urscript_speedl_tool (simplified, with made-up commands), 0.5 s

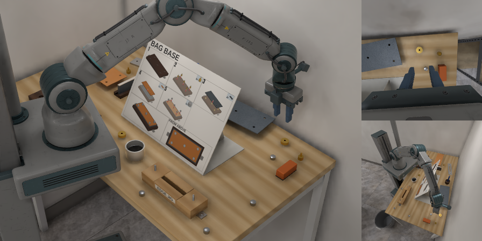R 322 1052 1376, 11 99 9, 68 -1 -73, 35. Base. Camera 1202, 0 62 79, 100 0 0

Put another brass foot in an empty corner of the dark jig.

speedl(in_tool([0.010, 0.125, 0.175, 0.04, 0.03, -0.22]), a=5)
rq_move(174)
set_base([0.000, 0.000, 0.000])
